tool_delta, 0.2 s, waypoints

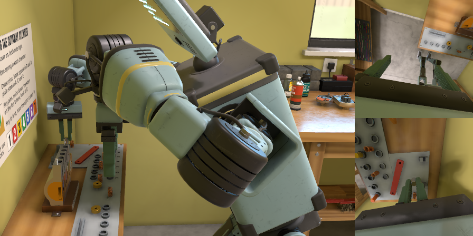R -358 525 1225, 0 100 0, -96 0 -27, 12. L -118 341 705, -1 100 0, -11 0 99, 110. Base. Camera 608, 2 34 94, 100 -4 0

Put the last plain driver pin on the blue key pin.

R528502458500500500488 L500500500 B500500500
